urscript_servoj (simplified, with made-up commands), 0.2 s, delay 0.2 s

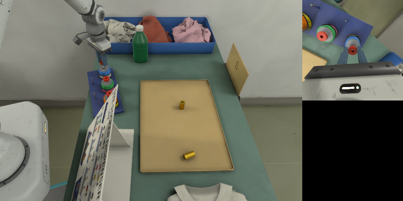R joints -49 41 101 0 38 -155, 421 415 96, 0 0 -100, -42 91 0, 26. Torso joints 489. Base. Camera 365 -398 720, 22 62 -75, 95 -32 1
servoj([-0.8566, 0.7152, 1.7577, -0.0077, 0.6672, -2.7126])
rq_move(195)
set_torso([0.489])
set_base([0.000, 0.000, 0.0000])

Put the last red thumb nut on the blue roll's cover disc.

servoj([-0.8565, 0.7167, 1.7560, -0.0056, 0.6699, -2.9222])
rq_move(203)
